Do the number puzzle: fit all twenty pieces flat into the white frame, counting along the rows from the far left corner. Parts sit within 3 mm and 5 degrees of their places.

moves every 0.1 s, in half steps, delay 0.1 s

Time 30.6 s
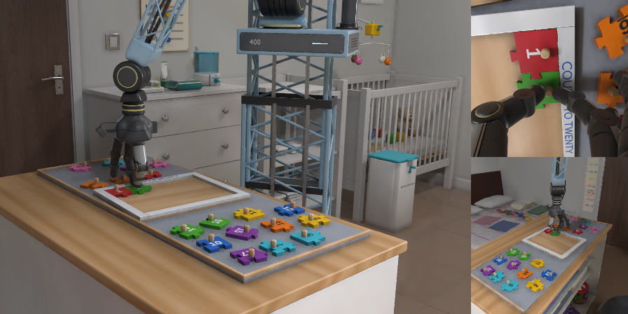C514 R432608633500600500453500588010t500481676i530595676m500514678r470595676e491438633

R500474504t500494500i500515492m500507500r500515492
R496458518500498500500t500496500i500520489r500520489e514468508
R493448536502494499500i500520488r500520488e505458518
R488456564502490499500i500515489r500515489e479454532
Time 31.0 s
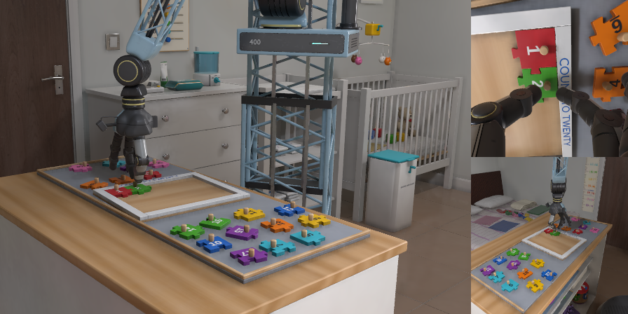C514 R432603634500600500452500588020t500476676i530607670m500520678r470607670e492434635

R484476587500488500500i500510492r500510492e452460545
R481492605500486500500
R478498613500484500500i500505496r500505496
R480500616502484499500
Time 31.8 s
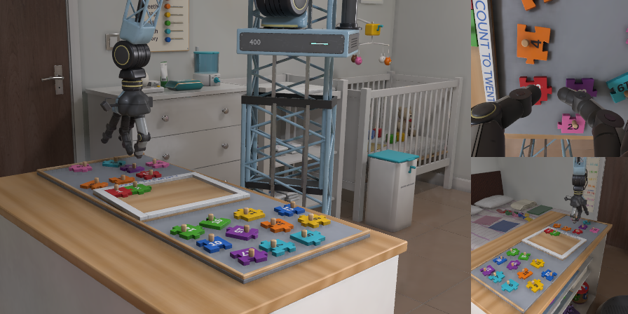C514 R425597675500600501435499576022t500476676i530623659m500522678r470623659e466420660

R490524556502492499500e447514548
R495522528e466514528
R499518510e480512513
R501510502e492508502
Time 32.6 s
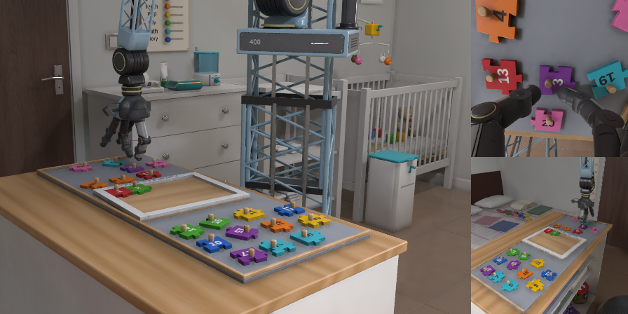C514 R423603688500600501431500572022t500476676i530623659m500522678r470623659e453422672

R500524500e482518508
R498530501e476522511
R498526501t500501500i500502498m500498500r500502498e477518513
R500518500t500505500m500495500e484514512
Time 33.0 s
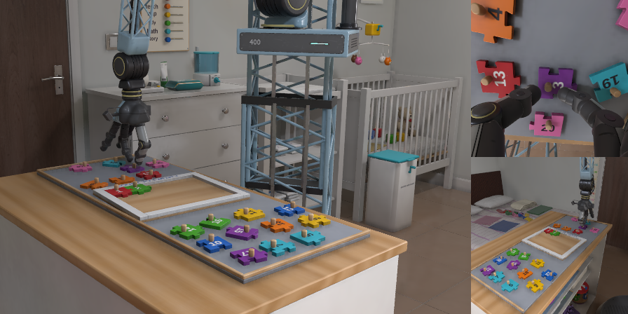C514 R423607688501600501431500572022t500476676i530623659m500522678r470623659e450425673

R500510500m500495500e489508509
R500504500t500505500m500495500e494504506
Rt500505500m500495500e497500504
Rt500505500m500495500e499500503
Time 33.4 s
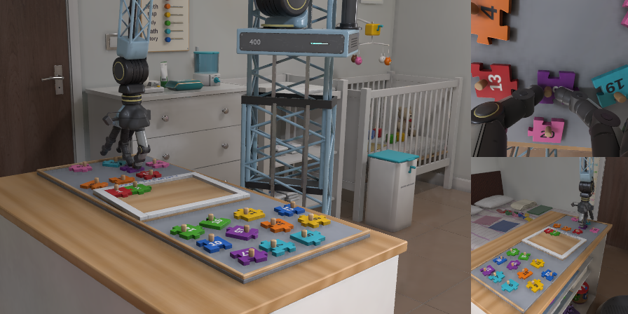C514 R423609688501600501431500572013t500480676i530622660m500517678r470622660e447428674

Rt500505500m500495500e500500500
Rt500501499m500496498e500500500
Rt500504498i500500499m500492496r500500499e500502500
Rt500507496i500496503m500488494r500496503e500502500
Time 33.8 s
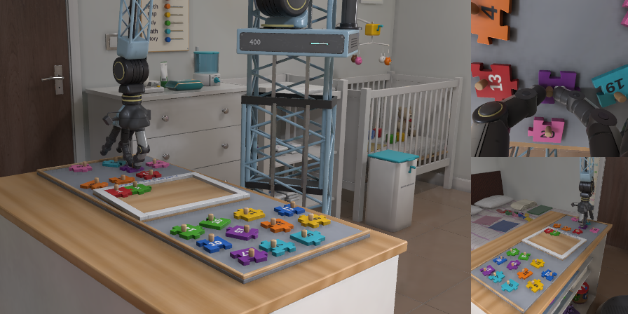C514 R423609688500600501431500572008t500483676i530622660m500514679r470622660e447427674

R500500500t500507497i500493506r500493506e500500500
R500498500t500507497i500493505r500493505
R500484500i500495503m500489496r500495503
R502466499500496500500i500496503r500496503
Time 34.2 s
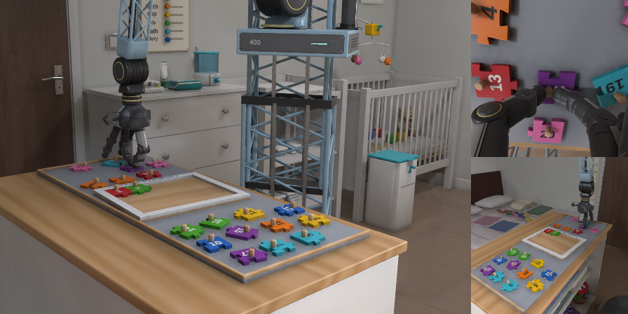C514 R423609688501600501431500572006t500483675i530612668m500513678r470612668e447427674

R505448493500484500500i500493504r500493504
R507442484500470500500
R514456472500448500500i500496502r500496502
R519474460500428500500i500495502r500495502
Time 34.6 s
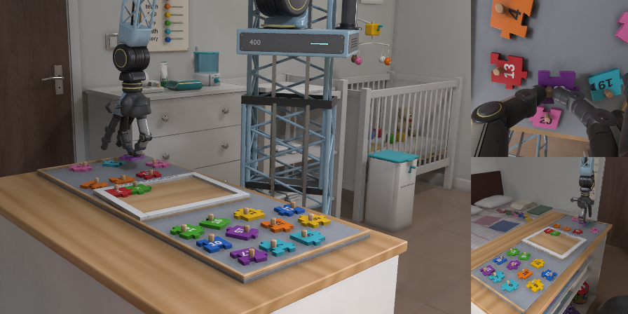C514 R424599686500600501420500560006t500484675i530604672m500513678r470604672e454420672

R521490452500414500500i500495503r500495503
R524498448500408500500i500494503r500494503
R524500448499406498500i500495502r500495502
R524498448499404498500
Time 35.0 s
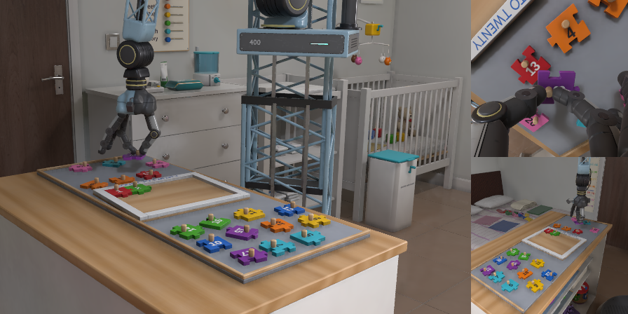C514 R428597675500600501400500501006t500484675i530599675m500513678r470599675e457415673

R524498448500404500500i500497501m500488495r500497501
R525500447500406500500
R524500448500406500500
R524500448500406500500
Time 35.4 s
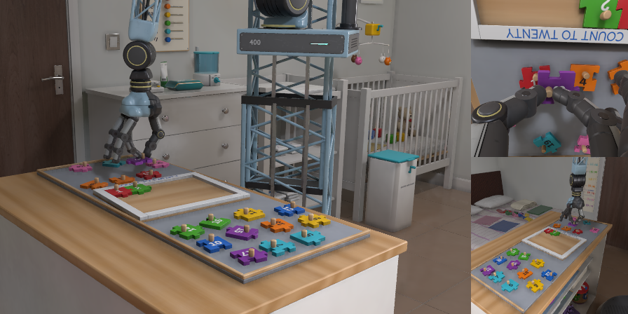C514 R433597664500600501423501436006t500484675i530595676m500513678r470595676e460415670

R524500448500406500500e520502478
R524500448500406500500e518502479
R524500448500404500500e515502482
R522500449500406500500e513502486
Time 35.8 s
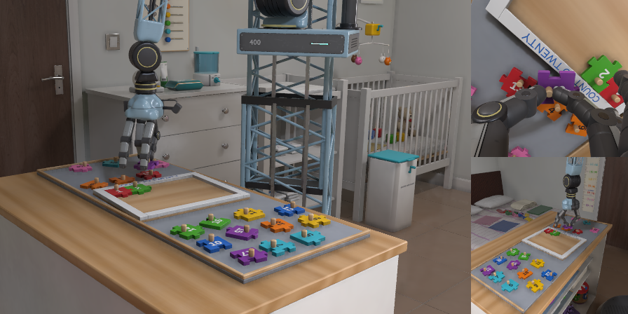C514 R438597653500600501483501401006t500484675i530595676m500513678r470595676e464415666

R523504451500410500500e510508485
R520512454500418500500e505512484
R516522463499436498500e497522483
R511530475499456498500e491528484
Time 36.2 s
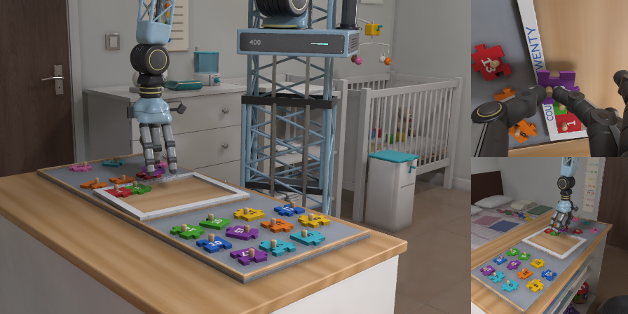C514 R443598643500600501546501411006t500484675i530595676m500513678r470595676e466416663

R507528487498478501500e491526489
R502520495498492501500
R503512501
R501504502500500500500
